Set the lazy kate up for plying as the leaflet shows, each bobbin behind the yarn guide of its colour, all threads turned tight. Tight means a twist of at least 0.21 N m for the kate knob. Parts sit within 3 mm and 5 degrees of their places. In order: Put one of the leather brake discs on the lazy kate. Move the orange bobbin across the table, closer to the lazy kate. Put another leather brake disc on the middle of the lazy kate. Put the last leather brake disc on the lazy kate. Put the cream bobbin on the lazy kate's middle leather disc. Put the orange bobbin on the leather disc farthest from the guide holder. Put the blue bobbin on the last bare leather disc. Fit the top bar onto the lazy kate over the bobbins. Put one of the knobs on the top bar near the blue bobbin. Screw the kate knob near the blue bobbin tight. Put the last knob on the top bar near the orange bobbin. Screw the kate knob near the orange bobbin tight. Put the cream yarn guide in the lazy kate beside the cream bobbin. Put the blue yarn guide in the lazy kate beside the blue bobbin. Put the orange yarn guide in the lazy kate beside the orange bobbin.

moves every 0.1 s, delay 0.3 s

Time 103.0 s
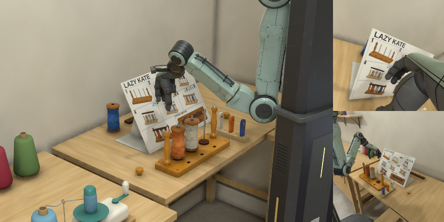C523 R495693736499600501472499596068t519512649i530600650m509600650r486549580e582679694

hold
hold
hold
hold
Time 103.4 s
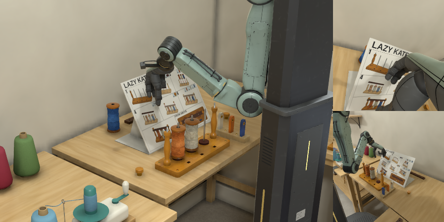C523 R487693746499600501471499596068t519512649i530600650m509600650r486549580e574679704

hold
R488500495500501500500
R477499487500503500500
R466498481500505500500
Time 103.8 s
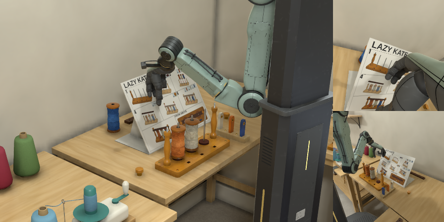C523 R488692745499600501471498596068t519512649i530600650m509600650r486549580e574679704

R457498478500505500500
R453498478500506500500
R452498479499507500500
R452497482499507500500
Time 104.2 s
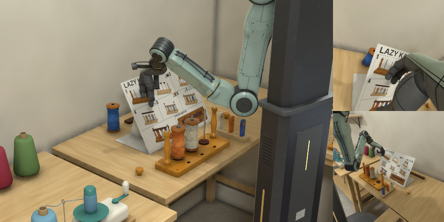C523 R479692741499600501476498597068t519512649i530600650m509600650r486549580e565679705

R452496487499507500500
R452496500499509500500
R455496515499511501500
R467495532500511501500
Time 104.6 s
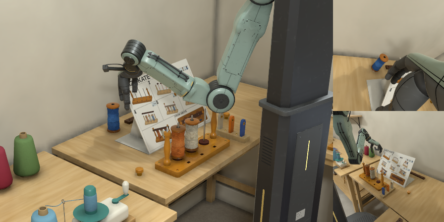C523 R458691732500600501486499599068t519512649i530600650m509600650r486549580e543674703

R480495545500510501500
R493495552499509501500
R501495554500508501500
R506496554500507501500
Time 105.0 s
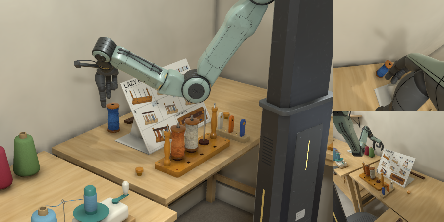C523 R439690737500600501501499600068t519512649i530600650m509600650r486549580e523665705

R508498552500506500500
R508502551501506500500
R508508550501507500500
R507519545500507500500
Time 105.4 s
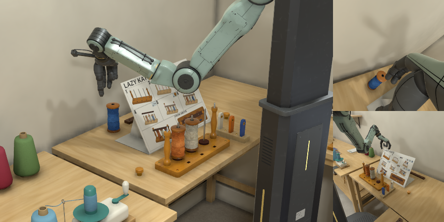C523 R438688760500600500514500599068t519512649i530600650m509600650r486549580e517660715

R506530539500508500500
R505541526501508501500
R503545515501507501500
R501538506501504500500
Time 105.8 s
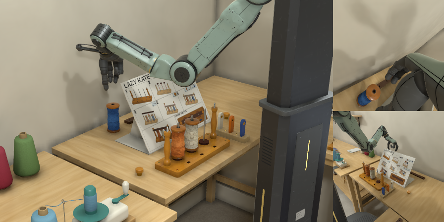C523 R441692782500600499524501597068t519512649i530600650m509600650r486549580e516658724

R500526501501502500500
R500514499
hold
hold
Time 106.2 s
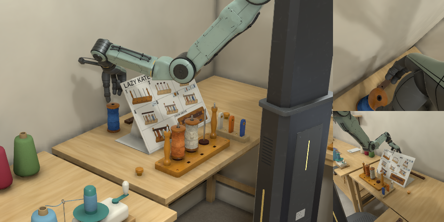C523 R443709790501600499533501594068t519512649i530600650m509600650r486549580e516657728

hold
R501508499
R501516499
R501520499500500501500
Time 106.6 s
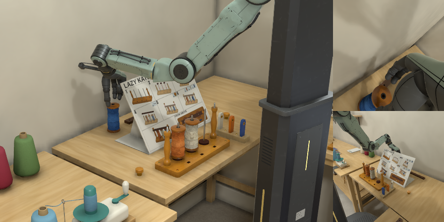C523 R443713790500600500534500594068t519512649i530600650m509600650r486549580e516657728

R500519499
R501517499
R500513500
R500508500
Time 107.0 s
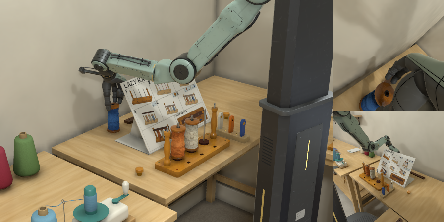C523 R443719789500600500534500594068t519512649i530600650m509600650r486549580e516657727

hold
hold
hold
Rt500503500i500497500m500496500
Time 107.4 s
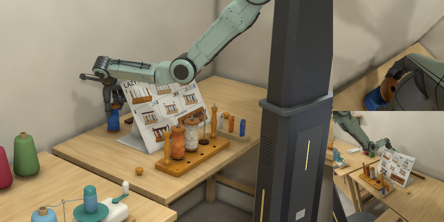C523 R443725789499600500534500594068t519512649i530600650m509600650r486549580e516657727

Rt500505500i500496500m500494500
hold
Rt500504500i500495500m500494500
Rt500504500i500495500m500494500
Rt500504500i500495500m500494500
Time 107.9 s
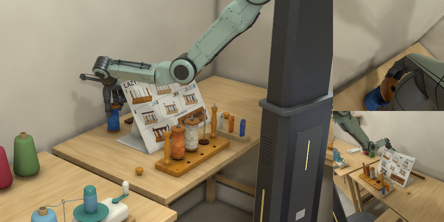C523 R443725789499600500534500594063t519514649i530597650m509596651r486549580e516657727

Rt500504500i500494500m500494500
Rt500504500i500494500m500493500
Rt500504500i500494500m500494500
Rt500505500i500494500m500493500
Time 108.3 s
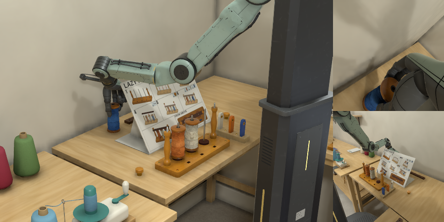C523 R443725789499600500534500594052t520519649i530592650m509589651r486549580e516657727

Rt500499500i500494500m500499499
Rt500502499i500498499m500497498
Rt500507499i500497499m499496498r500500499
Rt501513498i500497499m499495499r500500496
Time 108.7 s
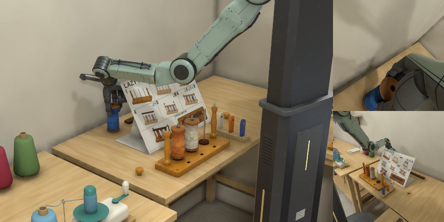C523 R443725789499600500534500594043t520522649i530585650m509583651r486549580e516657727

R500494500t501513498i500495499
R500485500m500495499r500500496
R504475500502496498500m500494498r500500497
R509465500504489495500i499493499r500500497
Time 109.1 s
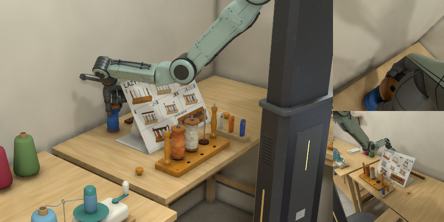C523 R443725789499600500534500594041t519522649i531583650m508581650r486549578e516657727

R513458500506484492500r500501497
R515454500507482492500
R515453500507481492500m500496499r500501497
R515453500507481491500
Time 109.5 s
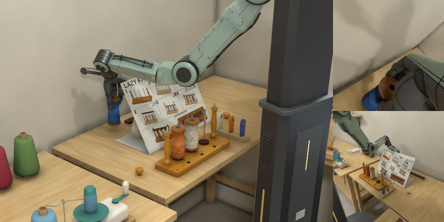C523 R445714789503600503526497596040t520523648i531584650m508580650r487549574e520660726

R515454500507481491500r500501497
R515454500507482491500
R515454500507482491500
R516454500507481491500i498493498r500501498
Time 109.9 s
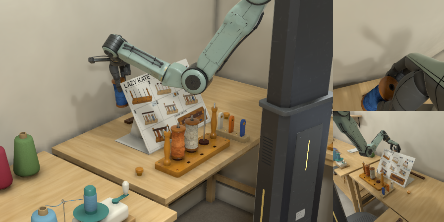C523 R452693790512598516497485599039t520523648i531584650m508580650r486550570e527665722

R518455499506481492500
R521457498504482493500
R527461496500483494500
R534466493496485496500
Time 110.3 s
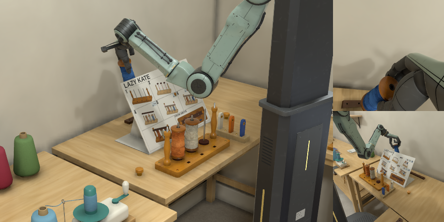C523 R459673790518594530467477592039t520523648i531584650m508580650r486551568e532668720

R541475490492485498500
R545485489488485500500
R545498492488485501500
R542513496489485501500
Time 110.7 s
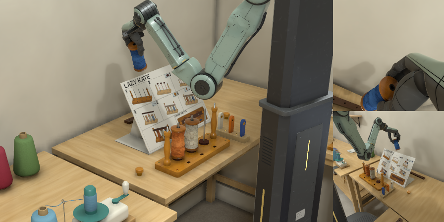C523 R470655789516592536443479579039t520523648i530584650m508580650r486551567e536670722

R538525497489485501500
R535531498489485502500
R534532497489484502500
R535531496489484501500
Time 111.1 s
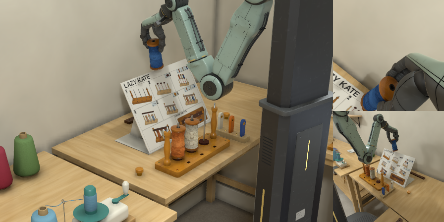C523 R489654784508597524425490566039t520523648i530584650m508580650r486551567e547673726

R533529495489485501500
R526522495491488500500
R519515496493491499500
R509507498496495499500
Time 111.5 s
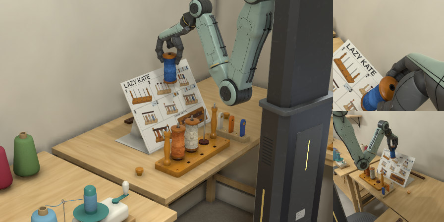C523 R504668782501600510412496546039t520523648i530584650m508580650r486551567e564677721

hold
R500499500500500500500
hold
hold
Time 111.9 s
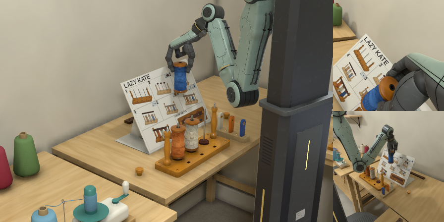C523 R513675780500600499406500534039t520523648i530584650m508580650r486551567e568678719

Rt500511498m501497499 B499500500
B491500500
B479500500
B466500500
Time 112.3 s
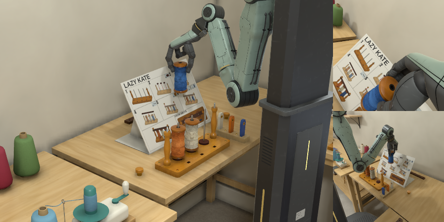C523 R513675780500600499406500533039t520523648i530584650m508580650r486551567e568678719

B457500500
B451500500
B449500499
B451500499
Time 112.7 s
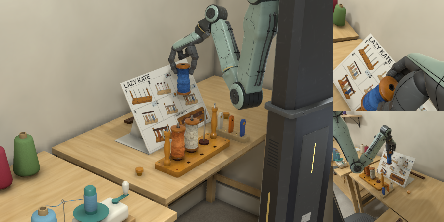C523 R517675774500600499406501533039t519523648i530584650m509580650r486551567e573678713

B458500500
B469500500
B482500500
hold
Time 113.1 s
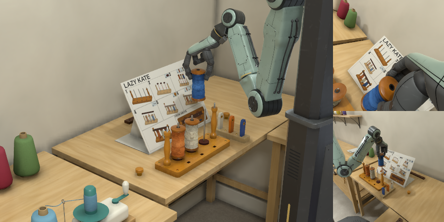C523 R531675756500600499406500534039t519523648i530584650m509580650r486551567e586678695

R497502503
hold
hold
hold
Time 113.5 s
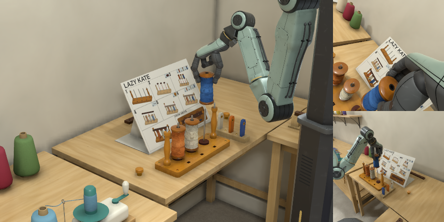C523 R537675748500600500406500534039t519523648i530584650m509580650r486551567e592678688

hold
hold
hold
R500505500
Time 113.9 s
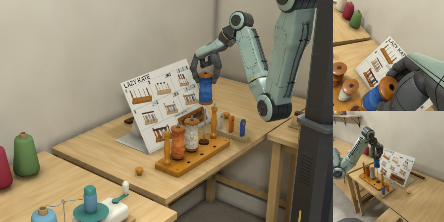C523 R536675749500600499406500534039t519523648i530584650m509580650r486551567e592678688

R500510499
R501511498
R500509499
R500506501
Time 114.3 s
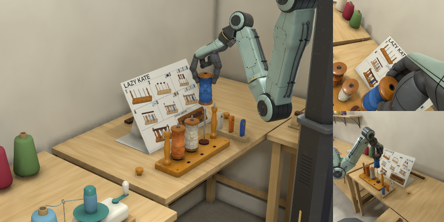C523 R536676749500600499406500534039t519523648i530584650m509580650r486551567e592678688

Rt502511499
R500500500
hold
hold
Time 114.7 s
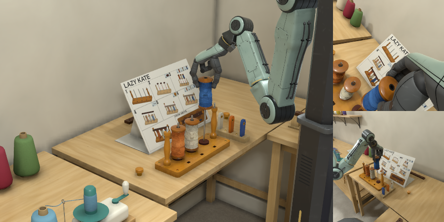C523 R536680749500600499406500534039t519523648i530584650m509580650r486551567e593679684

R501500501500500501500
R502502502500500503500
R502508502
R501515501
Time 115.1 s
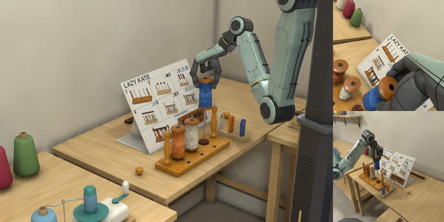C523 R536680749500600499406500534040t520523649i530584650m509580650r486551567e594679684

R500525500
R500535499
R500542500
R500547500
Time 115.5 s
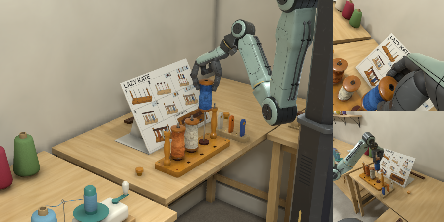C523 R537684749497600499406498534040t520523649i530584650m509580650r486551567e595679681

R500547500
R500543499
R500532500
R501521500
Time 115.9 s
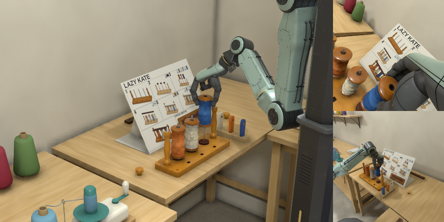C523 R537701749497600499406498534040t520523649i530584650m509580650r486551567e599679672

R500509500
R500502499
hold
R500500500
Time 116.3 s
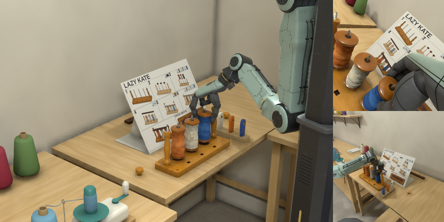C523 R537716749497600499406498534040t520523649i530584650m509580650r486551567e601679667

Rt501508499i499494499m500498500
Rt500503500i500498500m500499500
Rt500499500i500501500m500501500
hold
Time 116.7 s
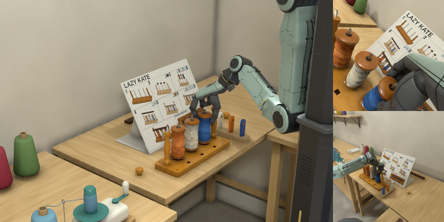C523 R537717749497600499406498534040t520523649i530584650m509580650r486551567e601679667

Rt500499500i500501500m500501500
Ri500501500m500501500
Rt500497500i500503500m500503500
Rt500494500i500507500m500509500r500499504
Rt500492500i500510500m500513500r500498506
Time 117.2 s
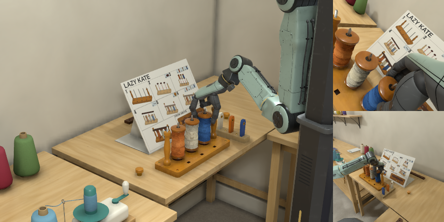C523 R537717749497600499406498534043t519521649i531585650m509582650r486551567e601679667

Rt500491500i500511500m500514500r500499506
Rt500494500m500510500r500499507
Rt500498500r500499506
Rt500501500r500499505
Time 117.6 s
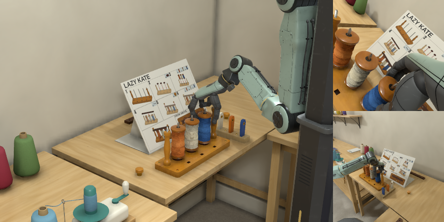C523 R537717749497600499406498534059t519515649i531594650m509592650r486550571e601679667

Rr500499503
R500498500
R500489500
R500478500
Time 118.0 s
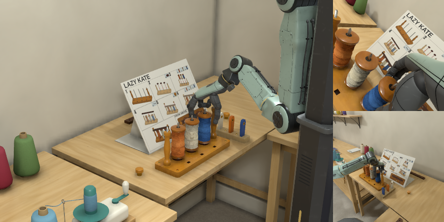C523 R537717749497600499406498534069t519512649i531599650m509600650r487549578e601679667

R501469496500502498500
R501465491499504496500
R502466479498507493500
R503471470497510490500
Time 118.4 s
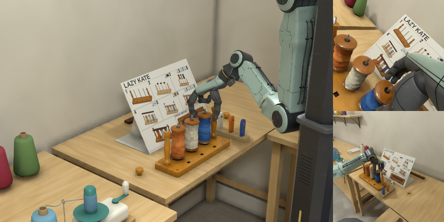C523 R537710749498600500406498534068t519512649i531599650m509600650r487548579e601679668

R503479473497509491500
R502486481498506494500
R501493491499503497500
hold
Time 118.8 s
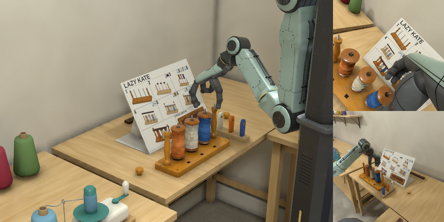C523 R538696739509600497411509545068t519512649i531599650m509600650r487548579e601679668

R500500500
hold
Rt501500500i500501500
Rt519508501i501512499m499505501r500500502
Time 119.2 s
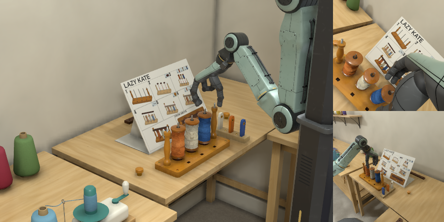C523 R539694736512599495414513549068t519512649i531599650m509600650r487548579e602679668

Rt552536492i502534492m499519501r500499518
Rt565564473i503557478m499550496r496530556
Rt545583452i503557469m498570478r492591556
Rt504580446m498555477r492617522
Rt482552464m498527483r495597480
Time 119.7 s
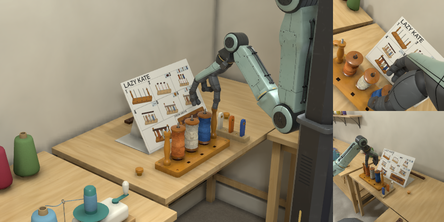C523 R539694735512599495414513548067t555531648i532622647m508612652r487546591e602679669

Rt488520485i500505494m499512489r499535483
Rt494502502i501498503m500496503r500507494
Rt495491513i502485514m500441523r501474516
Rt484483520i503476521m501382500r505411513
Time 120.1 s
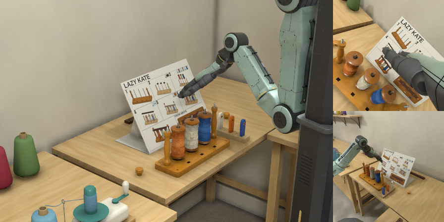C523 R539694735512599495414513548034t576620590i535669618m506676630r478666624e601679669

Rt472478518i502473520m501384450r508382469
Rt473482510i501481512m500431431r507412431
Rt483490503i500486507
Rt493496500i499490504r501498470
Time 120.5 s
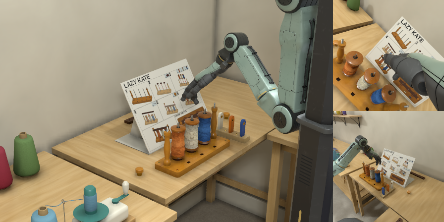C523 R539694735512599495414513548000t565608607i537652634m507587645r481606644e601679669

Rt498497502m500500492r500501493
Rt499498501m500501494r500500497 B501500500
B507500500
Rr500500499 B519500500
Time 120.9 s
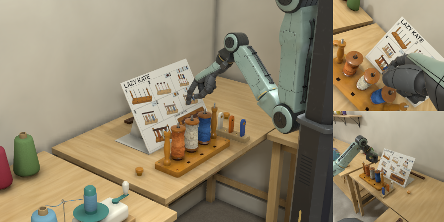C523 R539694735512599495414513548000t542595613i537633644m507547582r487545573e602679669

B532500500
B543500499
B549500499
B551500499
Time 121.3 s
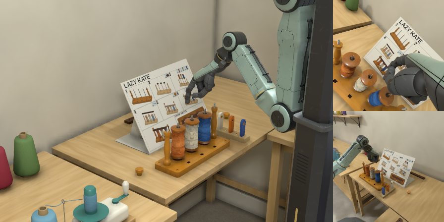C523 R536693739512599495413513548000t541593614i537632645m507548577r486545571e599679671

B548500500
B542500500
B532500500
B520500500
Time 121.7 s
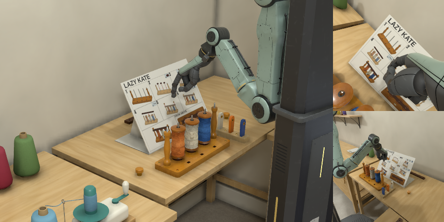C523 R523694757512599495414513549000t541593614i537632645m507548577r486545571e587679688

hold
hold
hold
hold
